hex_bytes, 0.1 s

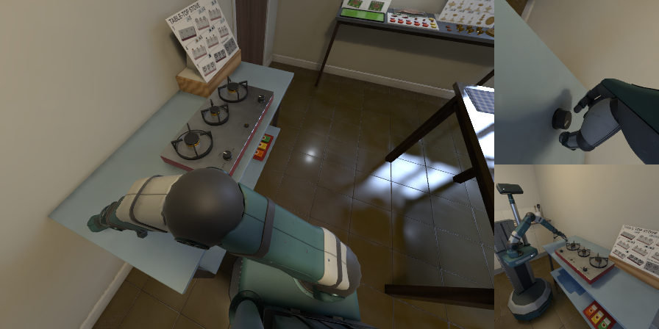R -472 624 192, -29 78 56, -89 0 -46, 26, tips 15 18 124, 15 76 125, 6 44 74. Base. Camera 658, 0 84 54, 100 0 0

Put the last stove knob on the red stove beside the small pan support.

826800827800800800B9A800800800800800800800800800800800800
